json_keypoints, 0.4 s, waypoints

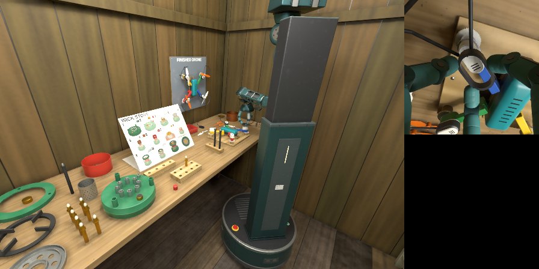R 298 70 889, 0 0 -100, -51 86 0, 34, tips 0 -24 152, 23 13 152, -21 12 152. Base. Camera -951 520 1352, 91 -9 -40, -9 -100 1
{"arm": {"points": [298.2, 70.0, 1008.7, 311.8, 47.0, 888.7, 284.3, 92.9, 888.7], "thumb": [0.0, -24.4, 152.1], "index": [23.3, 13.4, 151.9], "middle": [-20.8, 12.0, 152.0]}, "base": [0.0, 0.0, 0.000]}

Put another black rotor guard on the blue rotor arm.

{"arm": {"points": [306.0, 66.8, 991.9, 312.6, 49.0, 871.8, 293.6, 82.7, 872.0], "thumb": [0.0, -20.0, 150.5], "index": [13.6, 8.6, 148.3], "middle": [-13.7, 11.0, 149.9]}}
